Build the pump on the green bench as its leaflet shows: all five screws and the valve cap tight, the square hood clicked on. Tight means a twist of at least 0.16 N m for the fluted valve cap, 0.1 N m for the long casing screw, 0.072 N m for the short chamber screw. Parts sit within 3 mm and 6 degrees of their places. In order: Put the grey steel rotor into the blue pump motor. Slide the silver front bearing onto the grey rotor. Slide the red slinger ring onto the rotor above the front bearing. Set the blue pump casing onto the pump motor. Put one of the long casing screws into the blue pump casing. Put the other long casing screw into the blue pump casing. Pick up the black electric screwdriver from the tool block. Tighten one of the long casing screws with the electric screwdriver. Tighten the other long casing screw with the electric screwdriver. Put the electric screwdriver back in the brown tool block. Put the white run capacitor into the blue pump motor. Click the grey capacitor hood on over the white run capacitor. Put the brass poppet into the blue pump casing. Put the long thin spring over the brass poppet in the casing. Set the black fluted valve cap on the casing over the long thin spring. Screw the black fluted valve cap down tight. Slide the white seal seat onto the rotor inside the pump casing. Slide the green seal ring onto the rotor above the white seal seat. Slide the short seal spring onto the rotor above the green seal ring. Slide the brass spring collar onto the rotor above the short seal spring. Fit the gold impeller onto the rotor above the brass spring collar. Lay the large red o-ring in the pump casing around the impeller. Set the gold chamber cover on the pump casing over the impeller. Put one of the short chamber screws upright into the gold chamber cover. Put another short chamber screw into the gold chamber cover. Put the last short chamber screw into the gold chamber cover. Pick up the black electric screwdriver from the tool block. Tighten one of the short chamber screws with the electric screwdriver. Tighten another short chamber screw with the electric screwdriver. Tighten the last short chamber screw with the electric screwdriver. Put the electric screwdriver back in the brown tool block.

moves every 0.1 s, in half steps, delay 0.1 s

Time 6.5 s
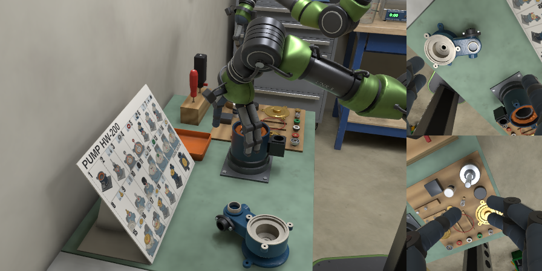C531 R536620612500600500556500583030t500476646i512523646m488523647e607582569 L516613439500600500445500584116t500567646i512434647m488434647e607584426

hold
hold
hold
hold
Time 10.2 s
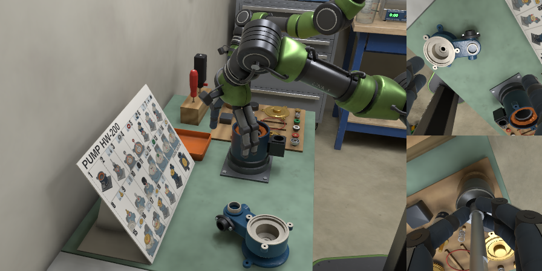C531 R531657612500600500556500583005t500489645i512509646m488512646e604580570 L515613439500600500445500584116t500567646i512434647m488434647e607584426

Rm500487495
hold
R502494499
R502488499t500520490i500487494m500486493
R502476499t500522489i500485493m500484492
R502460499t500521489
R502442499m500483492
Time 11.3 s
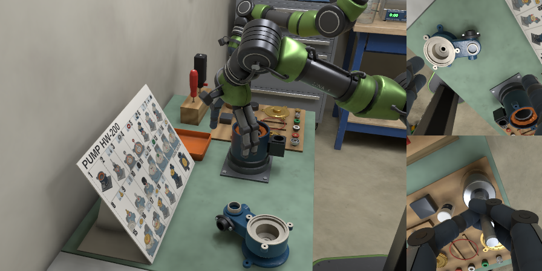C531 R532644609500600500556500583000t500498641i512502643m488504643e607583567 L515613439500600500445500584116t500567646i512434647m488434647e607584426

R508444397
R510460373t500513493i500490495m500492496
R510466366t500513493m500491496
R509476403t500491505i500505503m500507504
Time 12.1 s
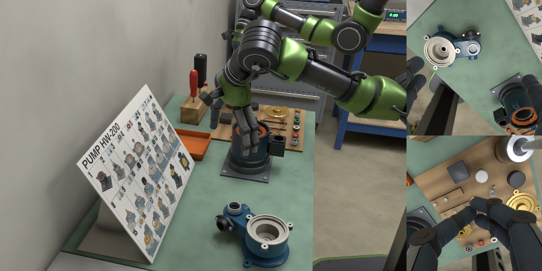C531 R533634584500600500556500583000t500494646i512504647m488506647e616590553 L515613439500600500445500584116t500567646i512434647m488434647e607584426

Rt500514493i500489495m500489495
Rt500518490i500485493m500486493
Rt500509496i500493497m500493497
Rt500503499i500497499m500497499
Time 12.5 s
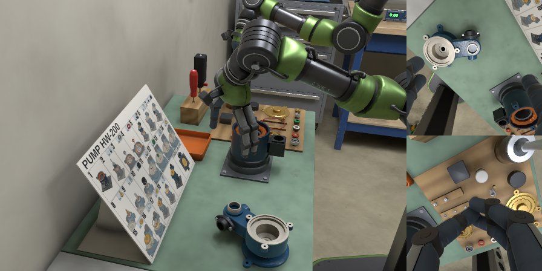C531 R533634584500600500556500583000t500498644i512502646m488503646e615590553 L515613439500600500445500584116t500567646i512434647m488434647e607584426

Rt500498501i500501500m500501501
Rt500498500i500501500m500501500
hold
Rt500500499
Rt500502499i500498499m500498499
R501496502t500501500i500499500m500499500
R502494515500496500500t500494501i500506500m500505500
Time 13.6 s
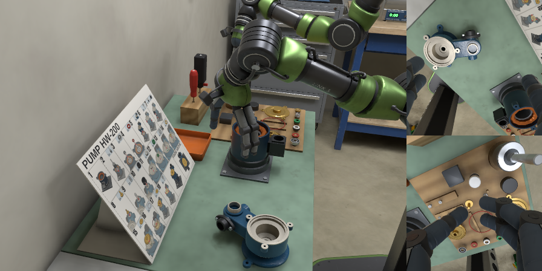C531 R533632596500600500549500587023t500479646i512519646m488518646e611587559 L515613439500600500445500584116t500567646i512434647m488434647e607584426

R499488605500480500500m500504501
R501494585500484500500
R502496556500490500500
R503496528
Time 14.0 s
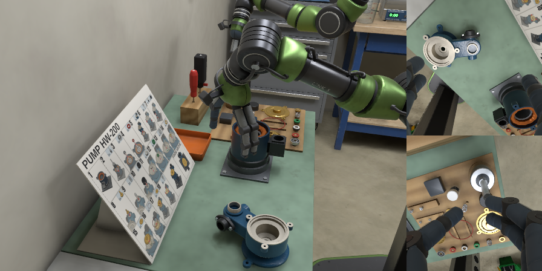C531 R532631610500600499542501591026t500478646i512521646m488521647e605581569 L515613439500600500445500584116t500567646i512434647m488434647e607584426

hold
hold
R502498499
hold
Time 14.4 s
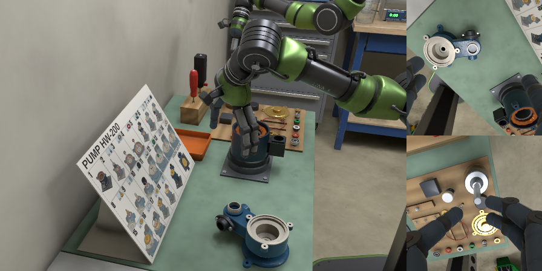C531 R532631611500600500541500591026t500478646i512521646m488521647e604581570 L515613439500600500445500584116t500567646i512434647m488434647e607584426

hold
R500510500
R500528500
R499562502
R499592502
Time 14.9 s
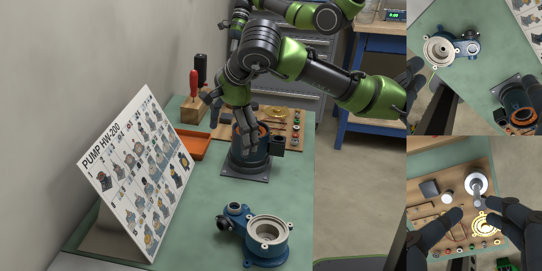C531 R532634611500600500541500591026t500478646i512521646m488521647e604580570 L515613439500600500445500584116t500567646i512434647m488434647e607584426

R499608502500498500500
R502606501t500503500i500498500m500497500
R502582499t500505500i500495500m500494500
R502554499501500502500t500505500m500494500
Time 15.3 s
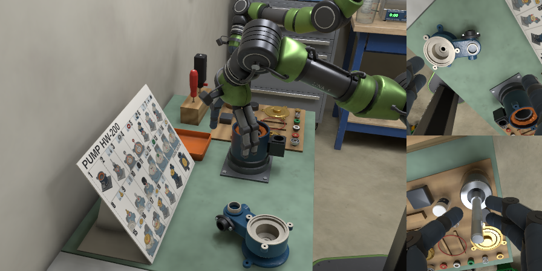C531 R532652612501600499540500592024t500479646i512520646m488520647e601578572 L515613439500600500445500584116t500567646i512434647m488434647e607584426

R502526499t500505500i500495500m500494500
R503510497t500505500i500495500m500494500
Rt500505500i500495500m500494500
R503500497t500505500i500495500m500499499
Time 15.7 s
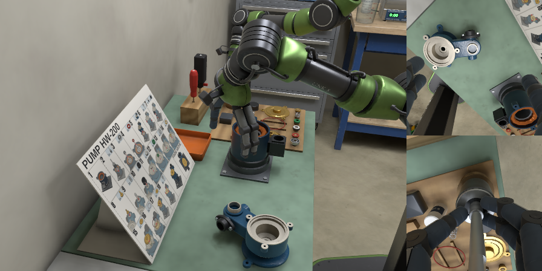C531 R532657612500600500540500592011t500485646i512514647m488513647e601578572 L515613439500600500445500584116t500567646i512434647m488434647e607584426

Rt500501500i500495500
Rt500503498i500498499m500495498
Rt500511495i500493497m500488496
Rt500517492i500488494m500484494
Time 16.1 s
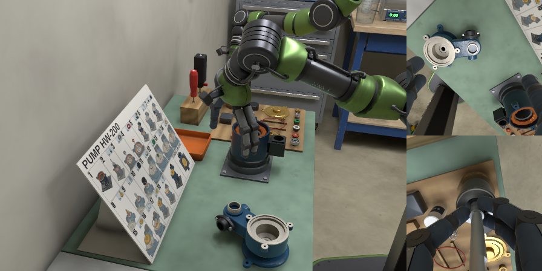C531 R532657612500600500540500592007t500488645i512511646m488512647e601578572 L515613439500600500445500584116t500567646i512434647m488434647e607584426

hold
hold
Rm500487495
hold
R502494499
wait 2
R502488499
R502480499
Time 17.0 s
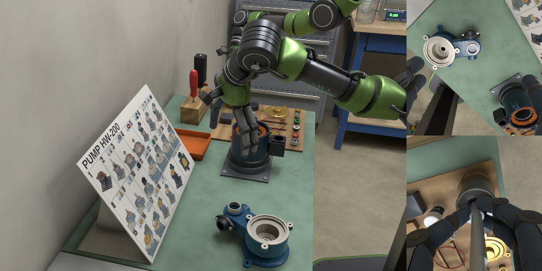C531 R532657612500600500540500591005t500488645i512511646m488511647e601578572 L515613439500600500445500584116t500567646i512434647m488434647e607584426

R502466499t500516492m500486494
R501450498t500518491i500487494m500484493
R501434496t500520490i500485493m500482492
R503426488t500518490i500486493m500481491
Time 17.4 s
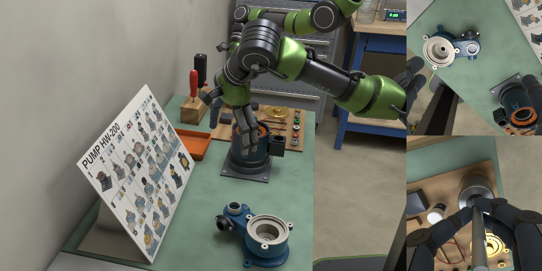C531 R531649612500600500540500592000t500498641i512504643m488502644e603579571 L515613439500600500445500584116t500567646i512434647m488434647e607584426

R506426469t500513493i500490496
R506428444
R507436411
R509450385t500489505i500502503m500502503
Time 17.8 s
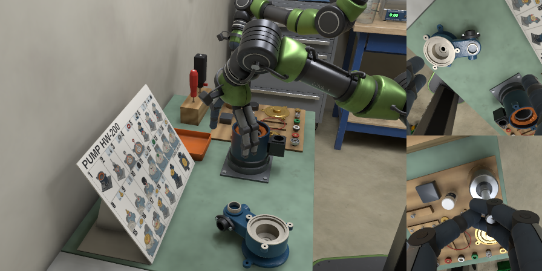C531 R532638602500600500540500592000t500499640i512503643m488502644e606583565 L515613439501600500445500584116t500567646i512434647m488434647e607584426

R512460367
R510468383t500492504i500503502m500503502
R507480425t500506498i500497498m500496498
Rt500517492i500490495m500489494
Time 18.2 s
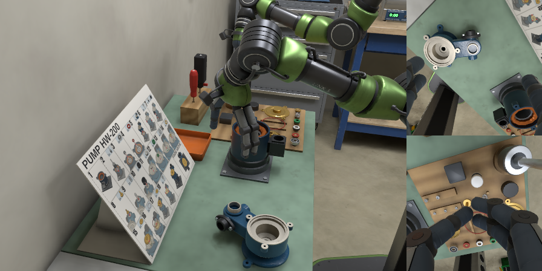C531 R533633584500600500540500591000t500494643i512504645m488503645e613588555 L515613438500600500445500584116t500567646i512434647m488434647e607584426

R502498492t500521489i500486493m500485492
Rt500513493i500490495m500489494
Rt500506497i500495498m500494497
Rt500499501i500500501m500499500
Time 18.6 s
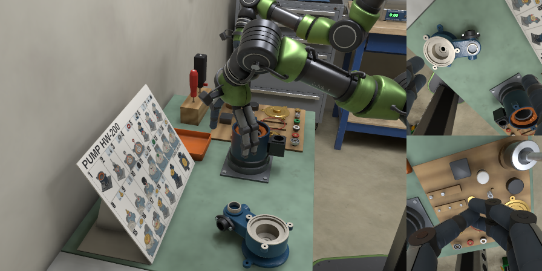C531 R533633584500600500540500592000t500497642i512503644m488502645e613589554 L515613439500600500445500584116t500567646i512434647m488434647e607584426

Rt500496502i500503502m500502501
R502496509500504500500t500494501i500505501m500505501
R500492523500510500500t500489501i500511501m500511501
R498488553500520500500t500485502i500515501m500515501
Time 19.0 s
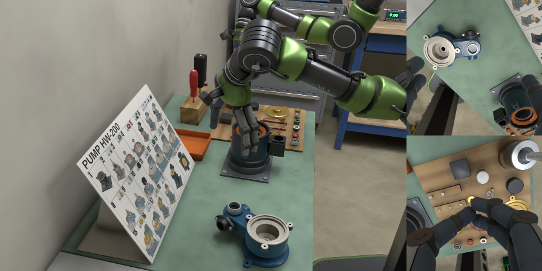C531 R533633586500600500543500590005t500488644i512510646m488509646e613588555 L515613438500600500445500584116t500567646i512434647m488434647e607584426

R497484582500530500500t500487502i500514501m500515501
R497484605502538501500
R498488611502542501500t500497500i500504500m500504500
R500492597502536501500m500501500
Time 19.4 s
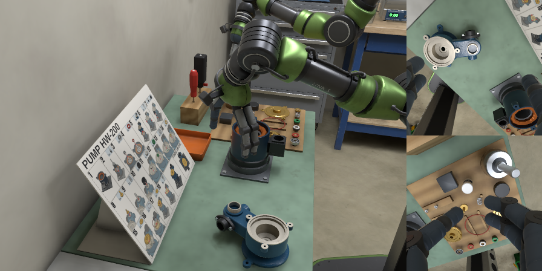C531 R532631601500600500559500581026t500478646i512521647m488521647e610586562 L515613439500600500445500584116t500567646i512434647m488434647e607584426

R499496574502528501500
R501498544502518501500
hold
hold
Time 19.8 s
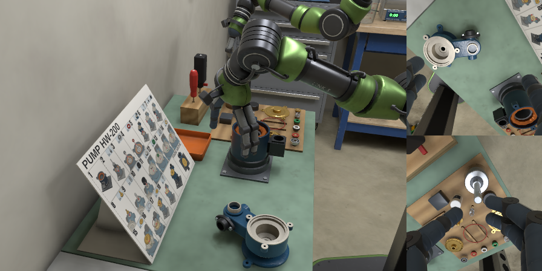C531 R532631611500600500569500572026t500478645i512521647m488521647e608584566 L515613439500600500445500584116t500567646i512434647m488434647e607584426

R502498499
hold
hold
hold
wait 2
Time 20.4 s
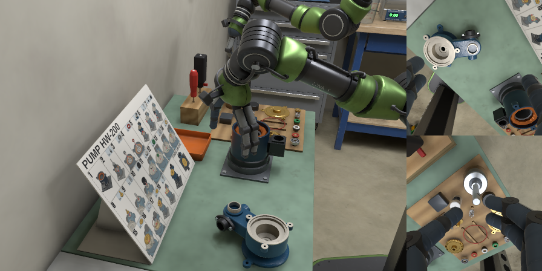C531 R532631611500600500570500572026t500478645i512521647m488521647e608584566 L515613439500600500445500584116t500567646i512434647m488434647e607584426

R502500499
hold
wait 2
R502514499
R500534500
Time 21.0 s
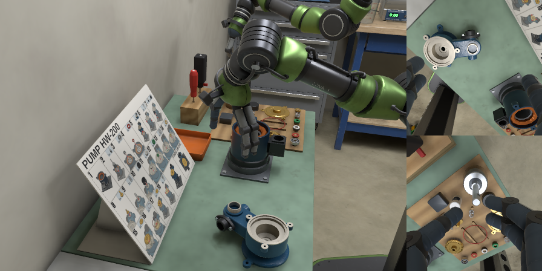C531 R532632611500600500569500572026t500478645i512521647m488521647e608584566 L515613439500600500445500584116t500567646i512434647m488434647e607584426

R500568500
R499596502
R499608502499500502500
R500602500t500504500i500496500m500495500
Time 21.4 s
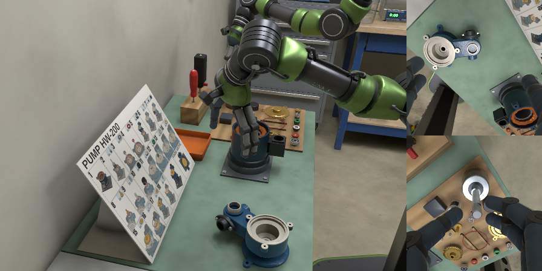C531 R531644612500600500569500572026t500478645i512521647m488521647e608583567 L515613439500600500445500584116t500567646i512434647m488434647e607584426

R502576499t500505500i500495500
R502548499t500505500i500495500m500494500
R502522499t500505500i500495500m500494500
Rt500505500i500495500m500494500
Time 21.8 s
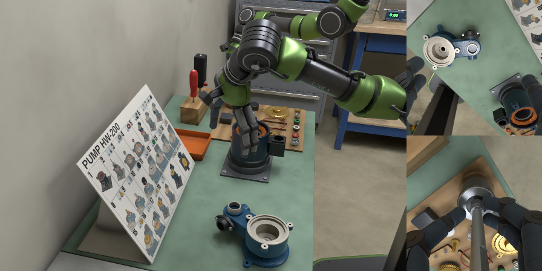C531 R531657612500600500570500572015t500483645i512516647m488515647e607582568 L515613439500600500445500584116t500567646i512434647m488434647e607584426

Rt500505500i500495500m500499500
Rt500505500i500495500
Rt500501500i500494500
Rt500504498i500496498m500493498
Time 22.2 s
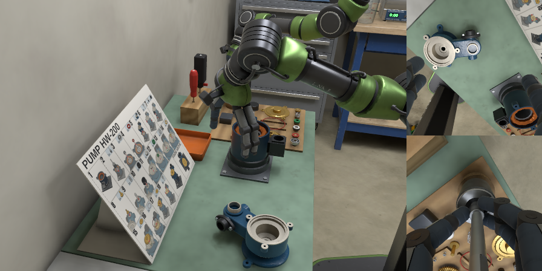C531 R531657612499600500570500572008t500487646i512511647m488514647e607582568 L515613439500600500445500584116t500567646i512434647m488434647e607584426

Rt500513494i500490495m500486495
R503498497t500516492i500488494m500484494
Ri500489495m500486494
Rt500516492i500489495m500486494
Ri500488495
Rm500485494
Rt500516492
Rt500517492i500487494
Rm500484493
hold
Rt500518491i500486494
Rm500483493
hold
Rt500519490m500482492
Ri500486493
R503492497t500520490i500485493
R503486497t500520489m500481491
